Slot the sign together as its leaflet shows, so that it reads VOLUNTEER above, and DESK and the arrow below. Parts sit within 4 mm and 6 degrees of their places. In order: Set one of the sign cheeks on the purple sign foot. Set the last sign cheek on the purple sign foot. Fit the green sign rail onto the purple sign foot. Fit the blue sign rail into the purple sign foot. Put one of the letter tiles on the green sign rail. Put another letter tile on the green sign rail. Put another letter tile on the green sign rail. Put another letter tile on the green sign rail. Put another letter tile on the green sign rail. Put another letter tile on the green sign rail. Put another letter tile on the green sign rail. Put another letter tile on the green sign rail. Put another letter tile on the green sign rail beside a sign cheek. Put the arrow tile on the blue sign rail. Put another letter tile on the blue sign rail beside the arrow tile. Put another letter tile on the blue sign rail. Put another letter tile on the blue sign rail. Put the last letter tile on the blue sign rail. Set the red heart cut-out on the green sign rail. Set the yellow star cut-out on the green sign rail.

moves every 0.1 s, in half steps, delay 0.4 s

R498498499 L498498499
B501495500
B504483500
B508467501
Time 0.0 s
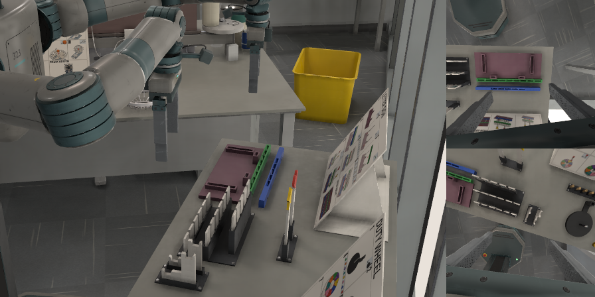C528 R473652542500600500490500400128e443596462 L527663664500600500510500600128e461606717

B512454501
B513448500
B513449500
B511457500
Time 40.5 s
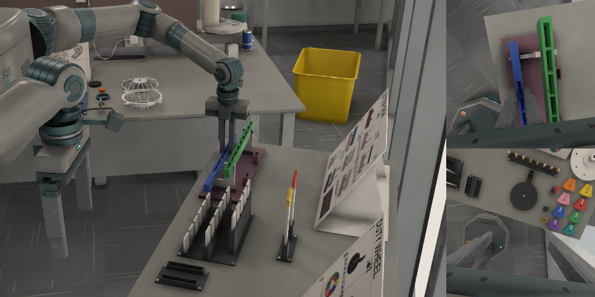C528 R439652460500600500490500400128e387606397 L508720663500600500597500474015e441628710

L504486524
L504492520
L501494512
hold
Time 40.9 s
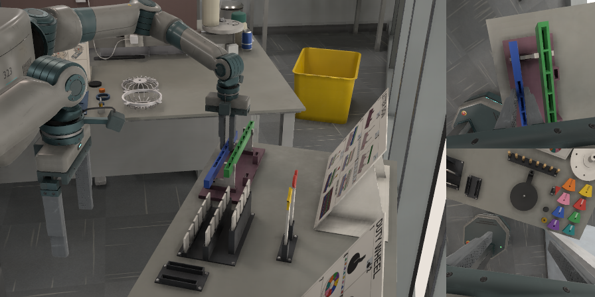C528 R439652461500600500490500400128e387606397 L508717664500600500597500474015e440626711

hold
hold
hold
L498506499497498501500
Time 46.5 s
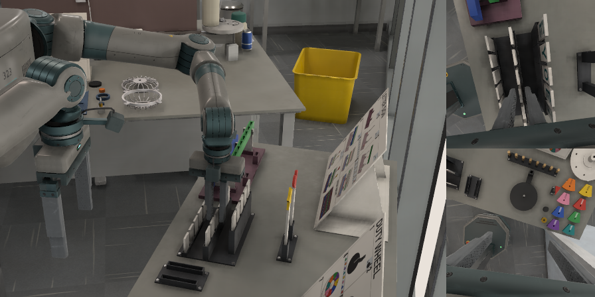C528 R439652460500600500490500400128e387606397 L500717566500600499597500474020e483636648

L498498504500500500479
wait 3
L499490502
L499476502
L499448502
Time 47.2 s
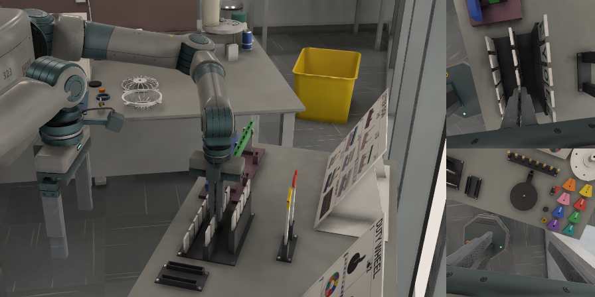C528 R439652460500600500490500400128e387606397 L500717566500600499597500474004e483636648

L499414502
L501388512e507434508
L502376529e503424523
L508392561
L514422594
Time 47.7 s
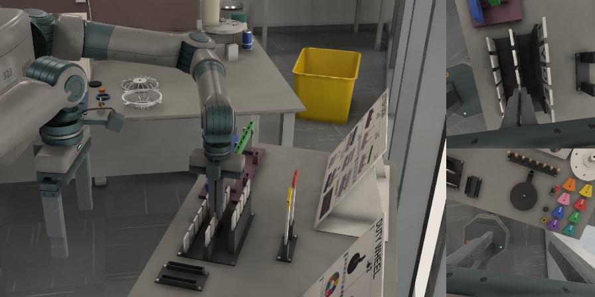C528 R439652460500600500490500400128e387606397 L500714566500600499597500474004e483634649

L519454623
L520474639
L521482643
L521486643e446484605
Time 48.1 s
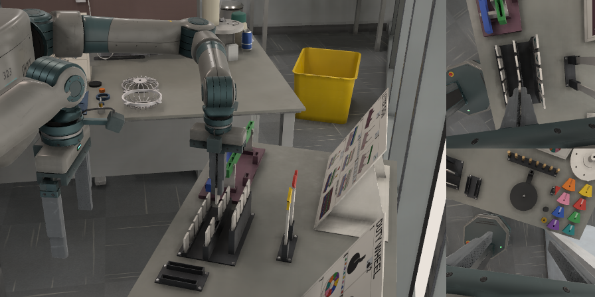C528 R439652460500600500490500400128e387606397 L501696569500600499597500474004e483623653

Re505498502 L522490640
L521500637e442494590
L518512611
L510536575
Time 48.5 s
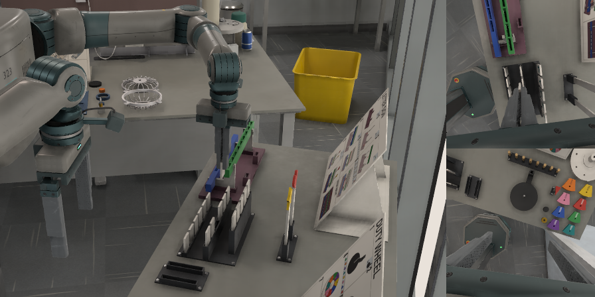C528 R439652460500600500490500400128e387606397 L504690589500600499597500474004e476620670

L505538537
L501528513
hold
hold
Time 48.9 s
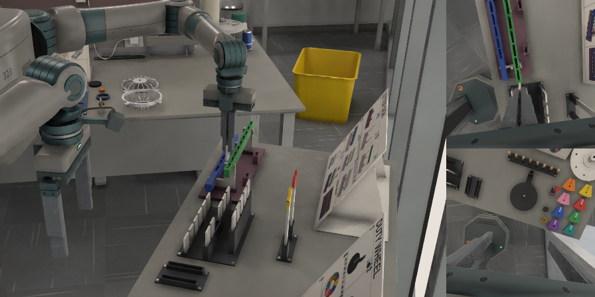C528 R439652460500600500490500400128e387606397 L507690610500600499597500474004e467618686

hold
hold
L499508502
L498516499503498499500
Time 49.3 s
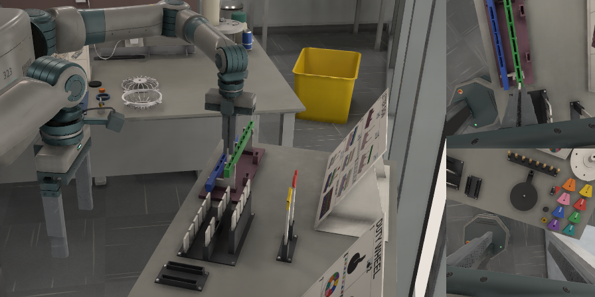C528 R439652460500600500490500400128e387606397 L508695615500600499597500474004e465621688

L498522499
L498522499
L497522501
L497520501
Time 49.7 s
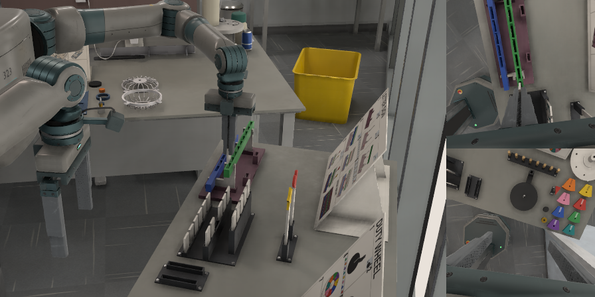C528 R439652460500600500490500400128e387606397 L508696615500600499597500474004e465621688

L499518502
L499516502
hold
L497506501
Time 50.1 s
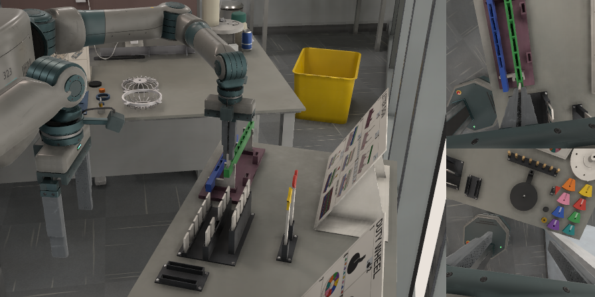C528 R439652460500600500490500400128e387606397 L508699614500600501597500475004e465623687

hold
hold
L497502501500500500517
hold
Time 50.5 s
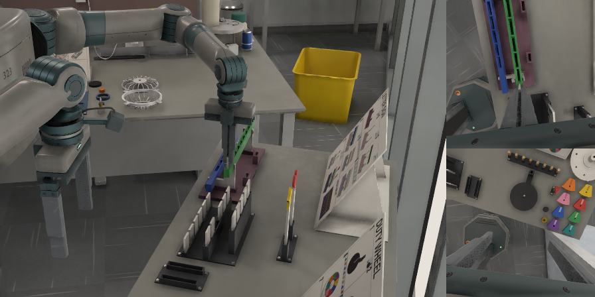C528 R439652460500600500490500400128e387606397 L508702614500600500597500475004e465624687

hold
hold
L497490501
L497478501
L499452502
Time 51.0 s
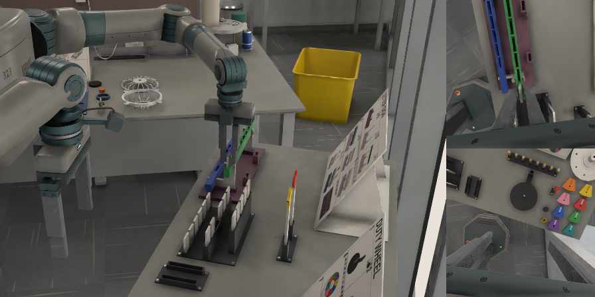C528 R439652460500600500490500400128e387606397 L508702614500600500597500475021e465625687

L499422502
L495404498e505448498
L484402486
L473442472
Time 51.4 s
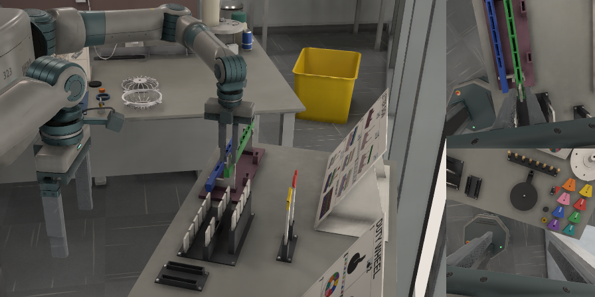C528 R439652460500600500490500400128e387606397 L508701614500600500597500475021e465624687

L465506460
L460566453
L456602452
L455614449
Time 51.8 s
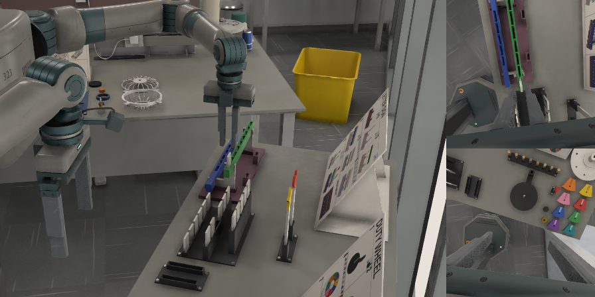C528 R439652460500600500490500400128e387606397 L507687613501600500597500475021e465618688

L452616450
L458614452
L465614462
L474604475e503560475
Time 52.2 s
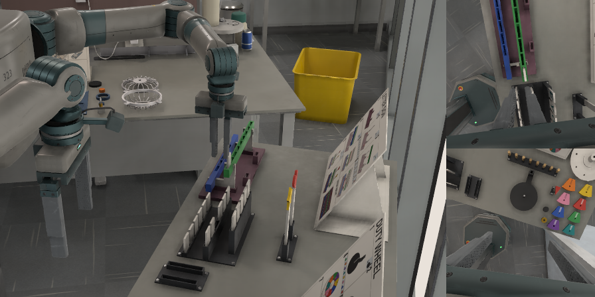C528 R439652460500600500490500400128e387607397 L501696606500600501597500475021e468620684

L486586487e499546482
L493560497e498528490
hold
L497514501
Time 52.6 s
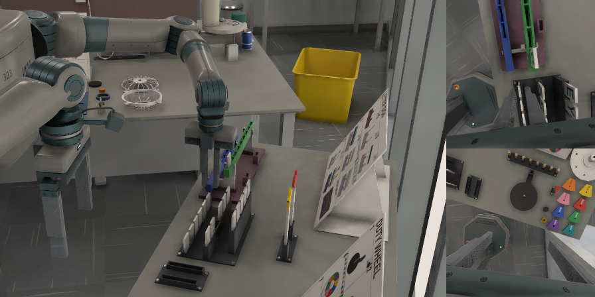C528 R439652460500600500490500400128e387607397 L495714599500600501597500475021e470631679

hold
hold
hold
L499498502500502500479
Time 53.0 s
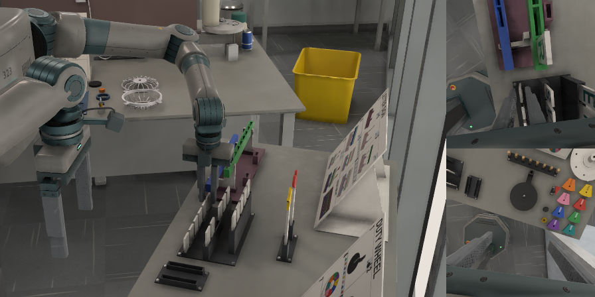C528 R439652460500600500490500400128e387606397 L494724598500600501597500475021e470637677

hold
hold
hold
L497496501
L497480501
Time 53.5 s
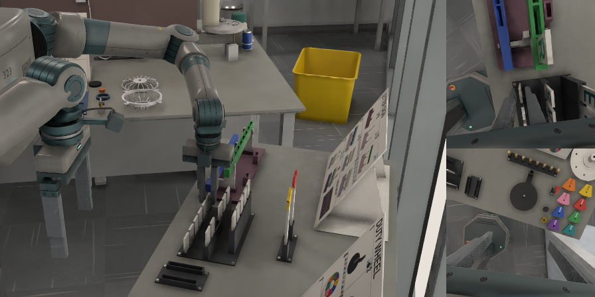C528 R439652460500600500490500400128e387606397 L494724597500600501597500475015e470638677

L497460501
L499422502
L500392504
L508368517
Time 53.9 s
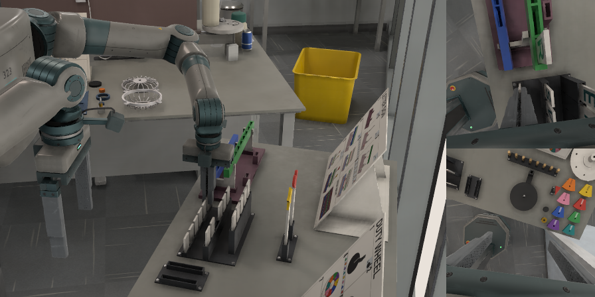C528 R439652460500600500490500400128e387606397 L494724598500600501597500474004e470637677

L515362531499500502500
L531368553
L543380574e474430548
L554390588e468434551
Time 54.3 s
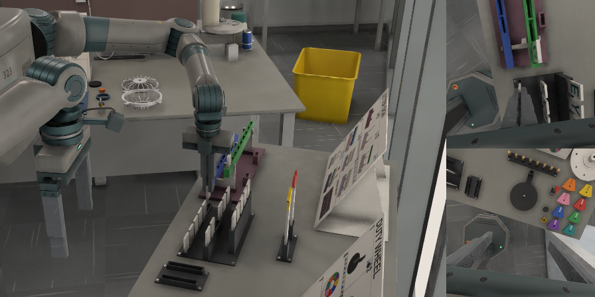C528 R439652460500600500490500400128e387606397 L494712598501600500597500474004e471633678

L558400594
L558426594
L552464589
L538520566
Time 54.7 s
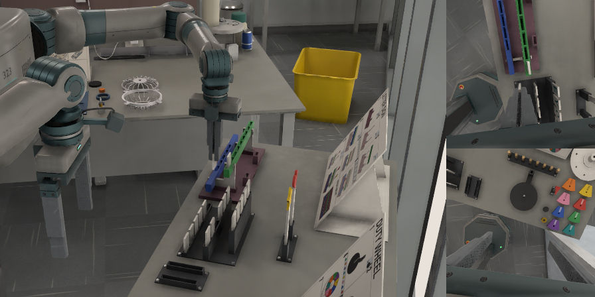C528 R439652460500600500490500400128e387606397 L500692606500600500597500474004e468622684

L522566539
L508584517
L502576505
L499548502501500498500
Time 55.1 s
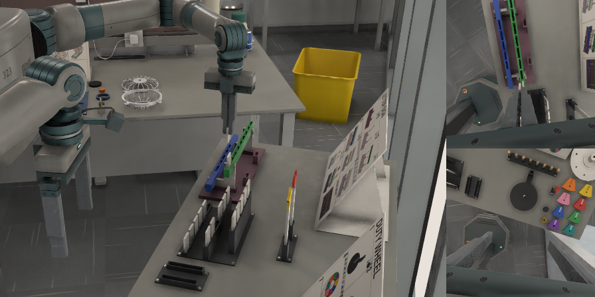C528 R439652460500600500490500400128e387606397 L509681620499600500597501474004e463614691

hold
hold
hold
hold
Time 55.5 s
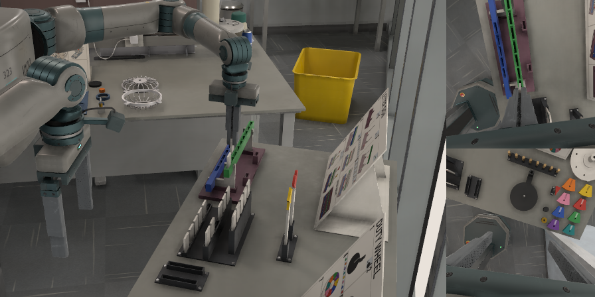C528 R439652460500600500490500400128e387606397 L511693623499600500597501474004e461620693

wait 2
L497506501
L497516501
L497520501
L498520499
L498518499e504502495
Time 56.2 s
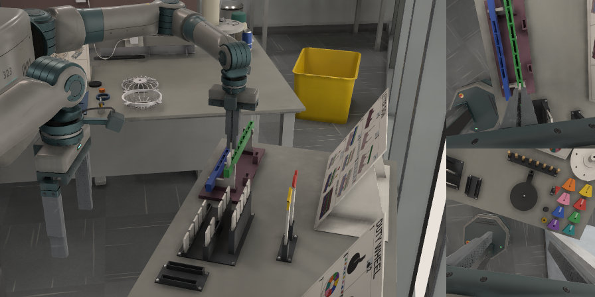C528 R439652460500600500490500400128e387606397 L511695624500600500597500474004e461621692

L497520501
L497518501
L497516501
hold
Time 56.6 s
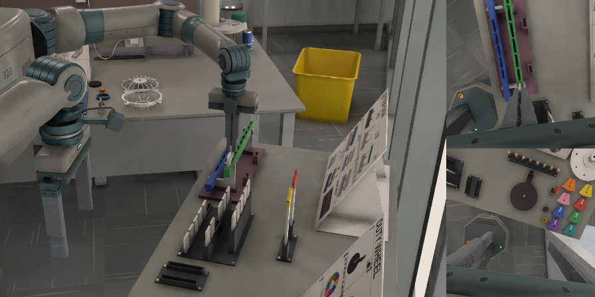C528 R439652460500600500490500400128e387606397 L511698623500600500597500474004e461623692

hold
hold
L497500501
hold
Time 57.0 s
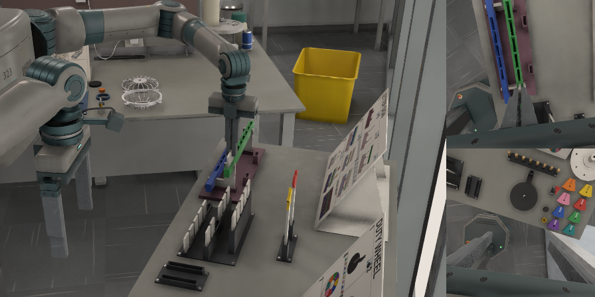C528 R439652460500600500490500400128e387606397 L510701623500600500597500474004e462623692

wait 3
L498500499
hold
hold
L497500501500500500517
hold
hold
